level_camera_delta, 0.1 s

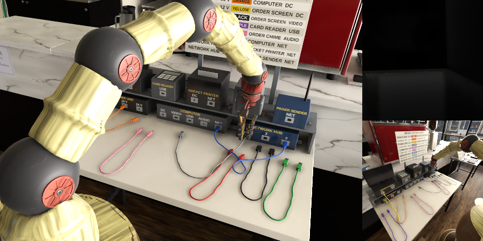R 269 638 997, 6 98 17, 93 0 -37, 14. Base. Camera 682, 2 51 86, 100 -3 0

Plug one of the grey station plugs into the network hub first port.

R503500508501500499486 B500500500
